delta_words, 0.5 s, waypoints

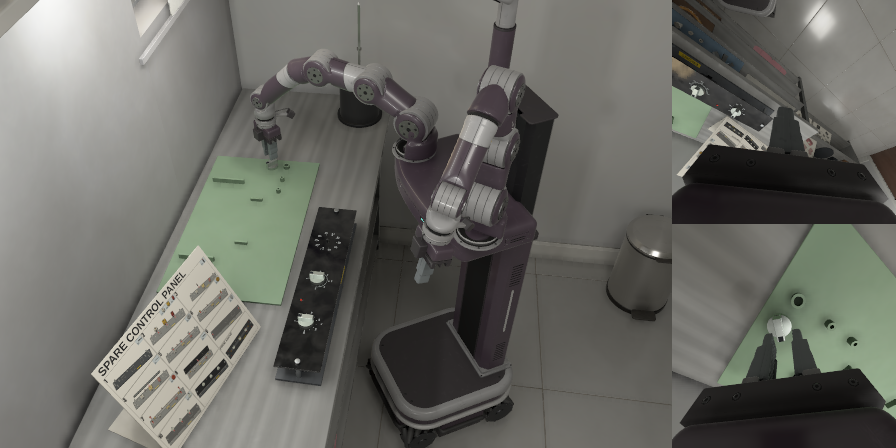R -268 1417 1831, 1 100 -1, 60 -1 -80, 25. L 160 1163 1031, -20 98 -7, 35 0 -94, 0. Base. Camera 2309, -2 69 72, 100 3 0

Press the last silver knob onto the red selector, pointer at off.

R left 3 down 3 away 6 tipaway 1 L right 0 tipaway 0 B500499500
